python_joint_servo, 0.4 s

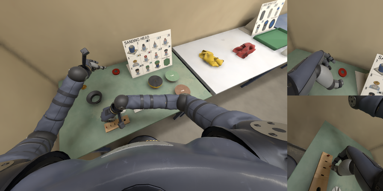R joints 41 7 -82 100 47 -61 -9, 299 168 80, 0 0 -100, -8 100 0, 0, tips 15 42 124, 17 55 125, 6 44 63, -10 42 56, -22 41 51. L joints 25 34 -28 110 11 -66 100, 629 201 241, 53 -53 -66, -71 -71 0, 40, tips 15 -9 124, 15 -84 125, 6 -43 74, -10 -40 66, -21 -39 60. Torso joints 856. Base. Camera 115 -9 689, 48 -7 -87, -14 -99 0
right.servo_j([0.716, 0.115, -1.432, 1.744, 0.828, -1.066, -0.163])
right.gripper.move(0.000)
right.move_thumb(0.015, 0.042, 0.124)
right.move_index(0.017, 0.055, 0.125)
right.move_middle(0.006, 0.044, 0.063)
right.move_ring(-0.010, 0.042, 0.056)
right.move_little(-0.022, 0.041, 0.051)
left.servo_j([0.443, 0.600, -0.490, 1.926, 0.183, -1.145, 1.746])
left.gripper.move(0.040)
left.move_thumb(0.015, -0.009, 0.124)
left.move_index(0.015, -0.084, 0.125)
left.move_middle(0.006, -0.043, 0.074)
left.move_ring(-0.010, -0.040, 0.066)
left.move_little(-0.021, -0.039, 0.060)
torso.move(0.856)
base.move(0.000, 0.000, 0.000)

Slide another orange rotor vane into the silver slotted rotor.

right.servo_j([0.658, 0.228, -1.348, 1.905, 0.632, -1.153, 0.127])
right.move_thumb(0.016, 0.052, 0.121)
right.move_index(0.018, 0.044, 0.121)
right.move_middle(0.006, 0.045, 0.063)
right.move_little(-0.021, 0.041, 0.052)
left.move_thumb(0.014, -0.009, 0.124)
left.move_ring(-0.010, -0.041, 0.066)
